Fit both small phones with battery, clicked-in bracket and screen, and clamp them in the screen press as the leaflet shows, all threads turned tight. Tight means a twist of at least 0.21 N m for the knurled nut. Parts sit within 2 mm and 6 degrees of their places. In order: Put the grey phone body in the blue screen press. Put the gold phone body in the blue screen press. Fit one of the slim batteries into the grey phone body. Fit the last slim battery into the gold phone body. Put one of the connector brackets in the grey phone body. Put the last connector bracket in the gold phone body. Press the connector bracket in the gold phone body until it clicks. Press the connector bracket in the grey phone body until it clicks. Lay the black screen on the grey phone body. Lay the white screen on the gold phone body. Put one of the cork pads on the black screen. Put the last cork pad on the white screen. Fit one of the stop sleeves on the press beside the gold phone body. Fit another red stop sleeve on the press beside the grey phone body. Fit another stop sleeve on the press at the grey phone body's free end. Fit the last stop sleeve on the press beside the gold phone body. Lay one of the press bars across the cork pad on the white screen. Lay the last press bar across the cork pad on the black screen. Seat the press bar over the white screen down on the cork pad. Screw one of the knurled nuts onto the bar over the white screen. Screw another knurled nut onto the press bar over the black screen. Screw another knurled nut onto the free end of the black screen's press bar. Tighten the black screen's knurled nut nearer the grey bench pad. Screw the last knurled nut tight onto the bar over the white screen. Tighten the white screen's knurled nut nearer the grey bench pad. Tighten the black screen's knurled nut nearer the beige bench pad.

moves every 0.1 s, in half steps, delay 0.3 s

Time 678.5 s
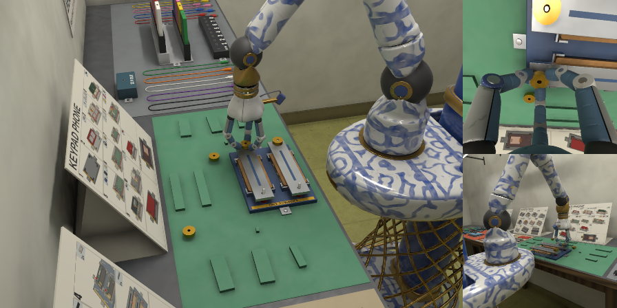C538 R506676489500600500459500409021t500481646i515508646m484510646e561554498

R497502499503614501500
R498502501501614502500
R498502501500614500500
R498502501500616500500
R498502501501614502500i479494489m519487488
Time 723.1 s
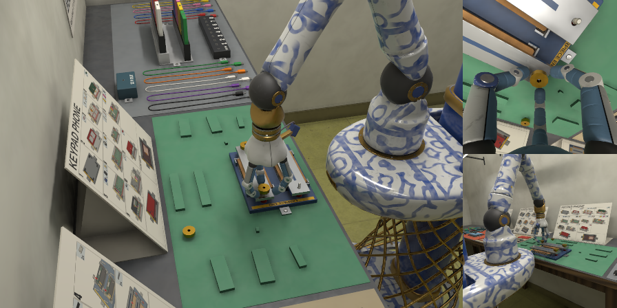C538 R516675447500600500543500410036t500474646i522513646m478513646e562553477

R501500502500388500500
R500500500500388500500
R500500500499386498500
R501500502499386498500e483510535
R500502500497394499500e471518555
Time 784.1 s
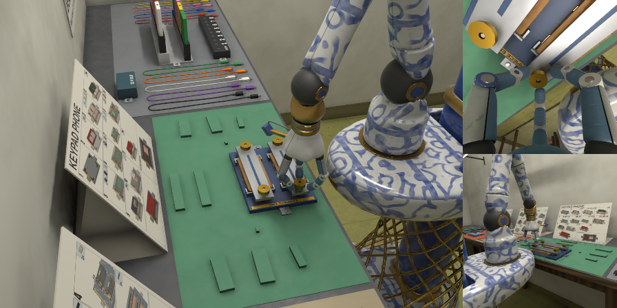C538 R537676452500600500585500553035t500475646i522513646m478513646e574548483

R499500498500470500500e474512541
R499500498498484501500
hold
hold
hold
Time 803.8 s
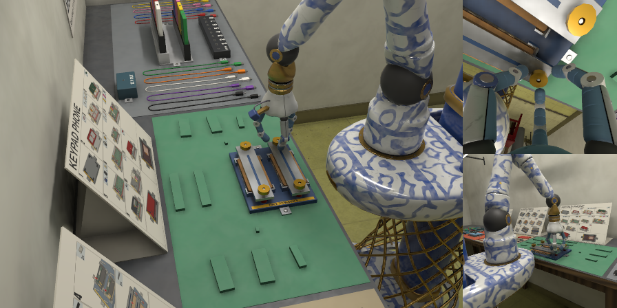C538 R526676494500600500476500597039t500472647i524514646m477514646e572550473

Rt500506500i496498500m504497500
Rt500501500i496498500m504497500
Ri496498500m504497500
Ri496498500m504498500
Ri496498500m500501500
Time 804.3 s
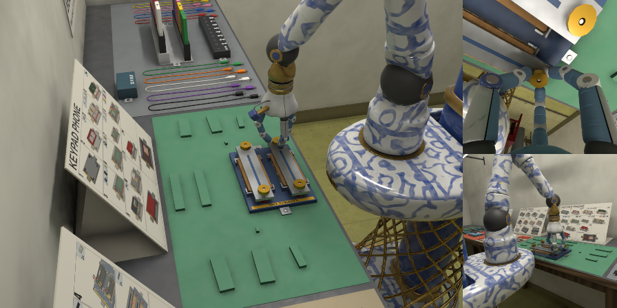C538 R526676494500600500476500597026t500479647i519511646m482510647e572550473

Rt500506497i495497497m506497497
Rt500517492i482490489m519489488
Rt500522489i476486484m526485483
hold
R500498500500522500500
R500498500500570500500i477488485
R500498500502604499500
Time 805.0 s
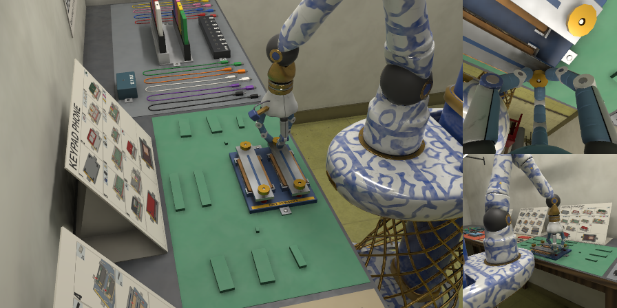C538 R526677494500600500476500597021t500480646i515508646m484509646e572550473

R500496500503614501500i475491485m522483484e495512456
R500496500501594502500i474492485
R500498500501548502500i474493485m520480484
Rt500521489i471491482m522477481
Rt500524487i468490479m524474478
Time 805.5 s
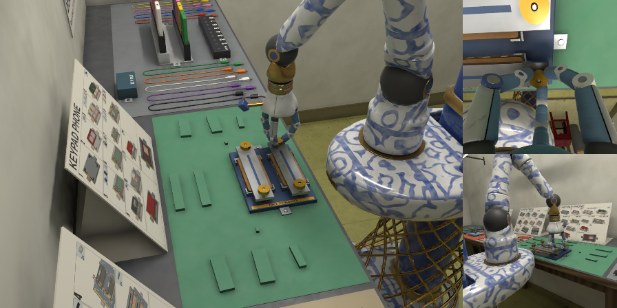C538 R526677494500600500551500586020t500481646i517506646m488512646e570552465

R500496500500500500500t500527485i467486476m526473475
hold
Rm526472475
R500498500500524500500t500527484m525472475
R500498500500570500500
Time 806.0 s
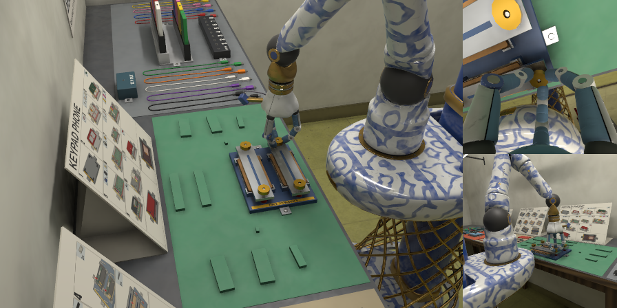C538 R527676494500600500561500579019t500481646i514509645m488512645e571552464

R500496500502582499500
R500496500502546499500
R500498500500514500500i469486476m525471474
hold
hold
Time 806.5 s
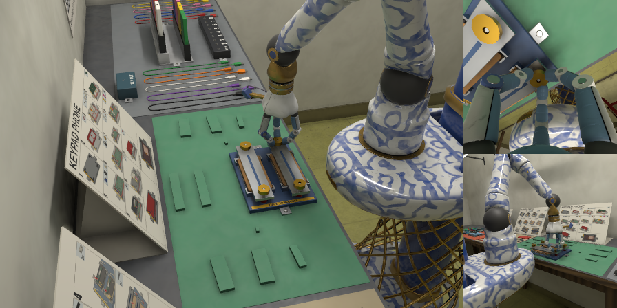C538 R527677494501600500588500547019t500481646i514508645m488512645e569555458

Ri469487477m524470474
R498496501500506500500
R500496500500546500500
R500496500503588501500m524469474
R500496500503570501500
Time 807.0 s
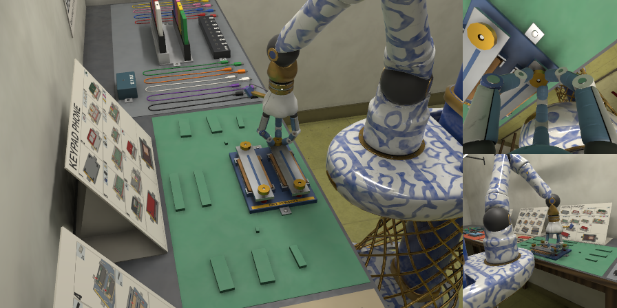C538 R527677494500600500590500544019t500481646i514509645m488512645e569555458

R498496501500528500500
Rt501528484i468488478m521468475
hold
Rt501523488i475489484m518472480
Rt500509496i489496495m509491494
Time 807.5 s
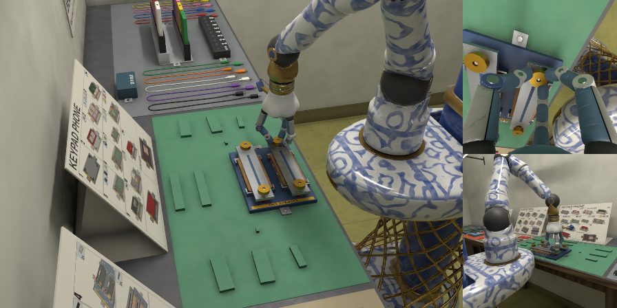C538 R527677494500600500600500503019t500480646i515508645m490512645e568558452

Rt500499500i500501500m500501500
Rt500499500i500501500m499500500
Rt500498500i501501500m498499500
Rt500498499i501501499m498499499
R500500500t500495499i505503499m495500499
Rt500495500i506504500m490501500
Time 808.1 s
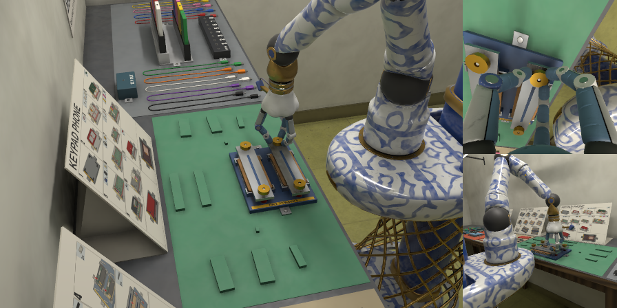C538 R527676494500600500600500502025t500478647i517509646m488515646e568558452

Rt500497501m489501501
Ri503502501m493499501
hold
R500498500i501501501
R500492500
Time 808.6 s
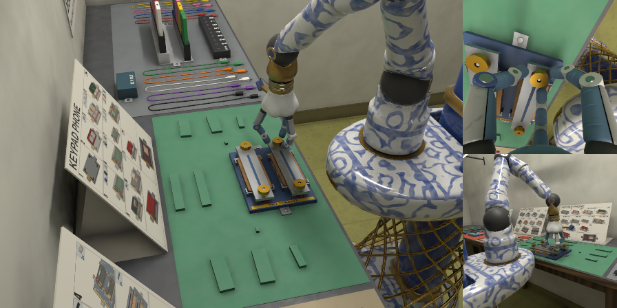C538 R527676494500600500600500502038t500473647i523513646m477515646e568558452

R499478496500494500500
R498466489500484500500
R494470473500462500500
R489480457500438500500
R485490448499422498500
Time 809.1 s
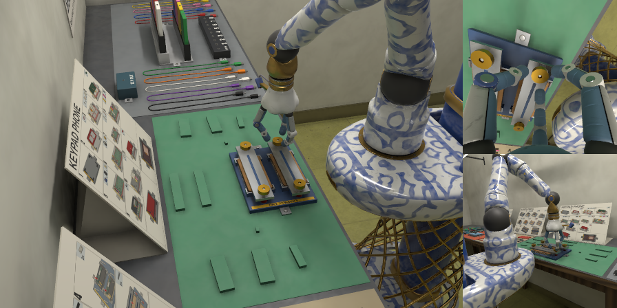C538 R527672493500600500600500508039t500473647i524514647m476514646e573556452

R485498441499414498500
R483500437500410500500
R484500436497408499500
R486500438497410499500
R484498439497410499500
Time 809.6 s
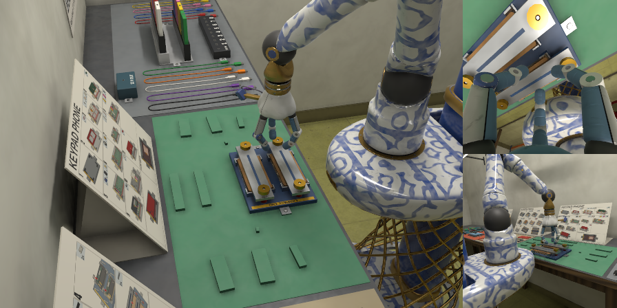C538 R523669478500600501568499573039t500473647i524514647m476514646e579552456

R483498437497408499500
R483500437497410499500
R486500438498412501500
R487502439498412501500
R487510447499422498500
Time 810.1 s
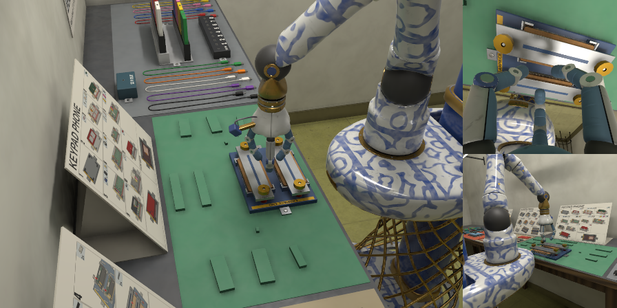C538 R518669460501600500487500599039t500473647i524514647m476514646e578552458

R488520456499436498500
R492530474497462499500
R499532491498484501500e484514479
R502520499
hold
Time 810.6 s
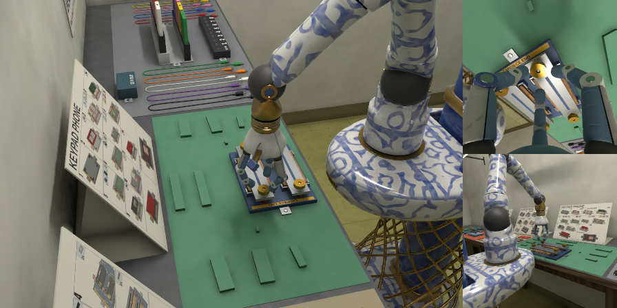C538 R515673447500600500430500571039t500473647i524514647m476514646e573555454

hold
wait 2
Rt500505500i496497500m504498500
hold
Rt500505500i495497500m504498500
Rt500505500i495498500m504497500
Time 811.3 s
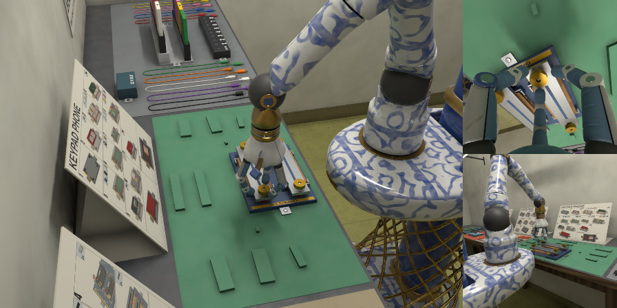C538 R515676447500600500428500570039t500473647i524514647m476514646e573556452

Rt500505500i495498500m504497500
Rt500500499i495497500m504497500
Ri495497500m504498500
Rt500507498i495497498m505497498
Rt500519493i482490489m518490490
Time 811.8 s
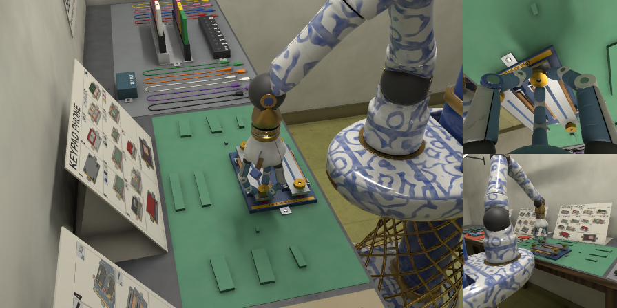C538 R515676447500600500428500570025t500479647i517510647m482511647e573556452

Rt500524488i475486482m524486483
R498500501500522500500t500522489i476486483
R499500503500570500500t500524487i474484480m525483482
R499498503500582500500t500527485i471483477m526480480
R498498501501548502500t500529483i465484473m526476477
Ri465487475m526474477
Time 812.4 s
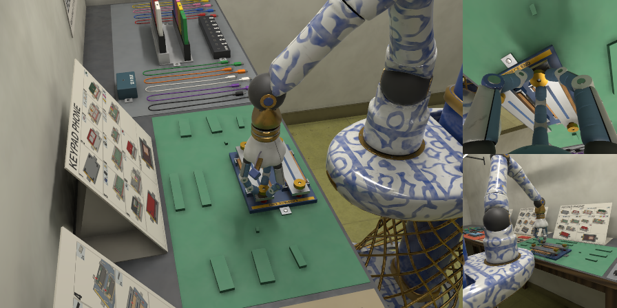C538 R516676447500600500439500579021t500481647i515508646m486512645e573557450

R501498502i466490476m525473476
Ri466491476m525472476
R501498502500524500500
R501498502500570500500t500529483i466492476m524470476
R501498502501582502500
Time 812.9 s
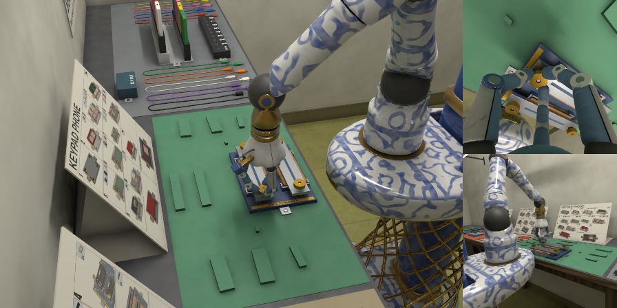C538 R515676447500600500466500594019t500481646i515503645m488514645e574557449

R502498503501548502500i465496477m523469476
Rt501527483i464499477m521466475
Rt501527483i463501477m519464475
Rt501528483i463502478m518463475
Rt501516492i477498488m512477488
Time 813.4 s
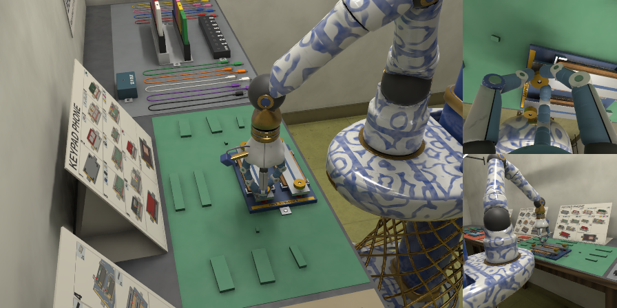C538 R515676446500600499509501600019t500482646i516499644m491516644e575559445

Rt500501499i498500499m502498499
Rt500499500i501500500m500501500
Rt500499500i501502500m498501500
Rt500499500i500502500
Rt500499499i501503500m497501500
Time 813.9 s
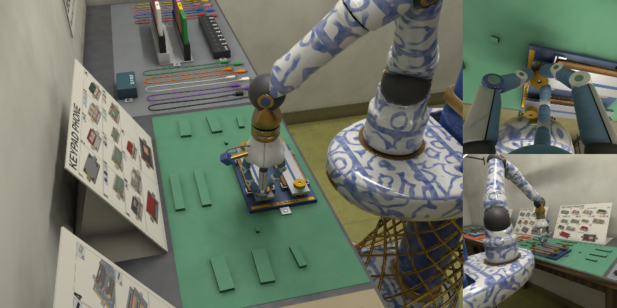C538 R516676447500600500509500600022t500480647i518498645m491517645e575559445

R500498500t500494500i507508501m491501501
Rt500493499i509510501m490499501
Rt500495500i504512501m491497501
Rt500499500i500508501m494497501
hold
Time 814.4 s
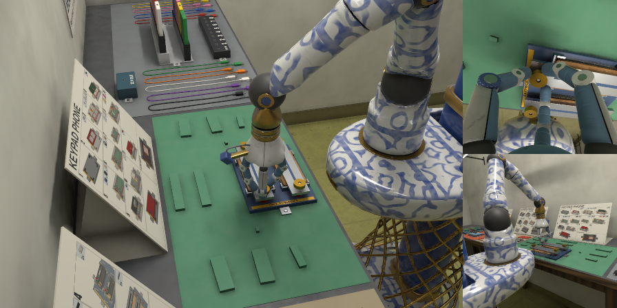C538 R516676447500600500510500600032t500475647i522504645m485518645e576559445

hold
Rm499499500
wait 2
R500498500
R500492500
R500474500
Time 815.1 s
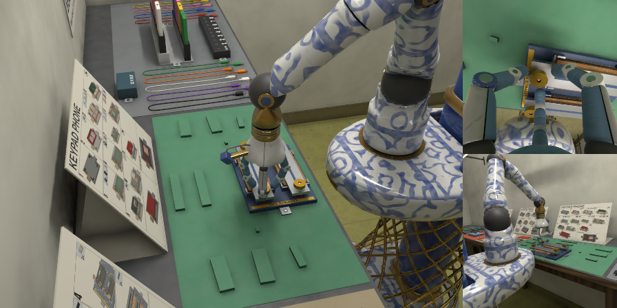C538 R516676447500600500510500600039t500472646i524513647m477514646e576559445

R500456500
R502436496
R503420491
R508410480e544476538
R514406467
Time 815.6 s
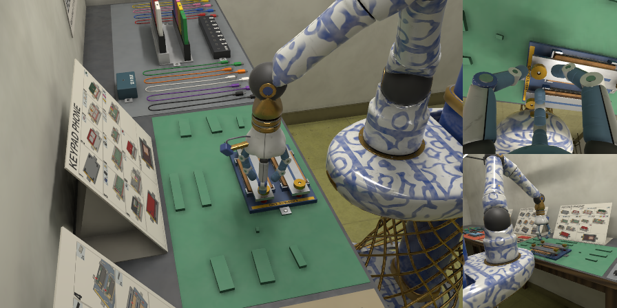C538 R516666446500600500510500600039t500472646i524513647m477514646e581555450

R528424444
R538452427
R539476422
R536494431
R525504450
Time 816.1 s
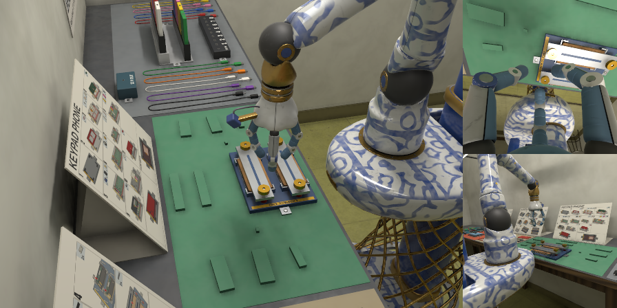C538 R522645434500600500510500600039t500472646i524513647m477514646e592549459

R515510469
R508508483
hold
hold
hold
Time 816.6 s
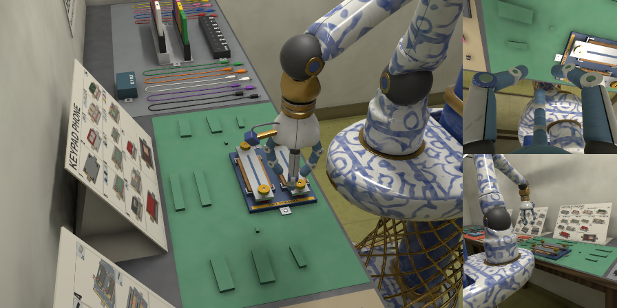C538 R528646422500600500510500600039t500472646i524513647m477514646e595551455

hold
hold
hold
hold
hold
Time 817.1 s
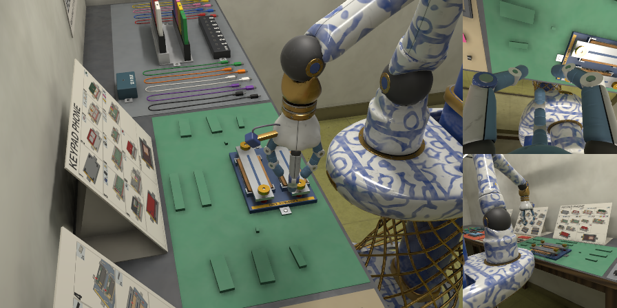C538 R528646422500600500510500600039t500472646i524513647m477514646e595551455

hold
hold
hold
hold
hold
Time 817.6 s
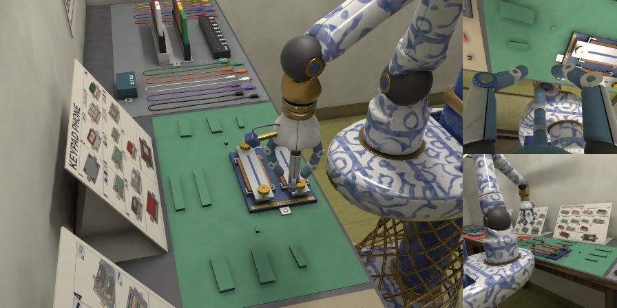C538 R528646422500600500510500600039t500472646i524513647m477514646e595551455

done
